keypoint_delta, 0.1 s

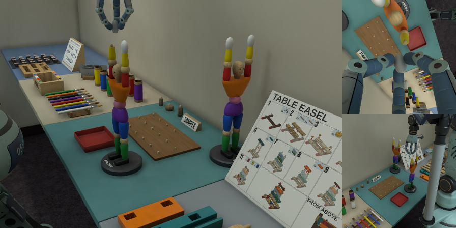R -154 158 1002, 0 100 0, -89 0 46, 17, tips 0 -16 147, 15 8 148, -14 8 147. Base. Camera 593, 1 40 92, 100 -2 0

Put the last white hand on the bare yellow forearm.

R492513485485500506512500492t500502499i495498498m505499498 B500500500
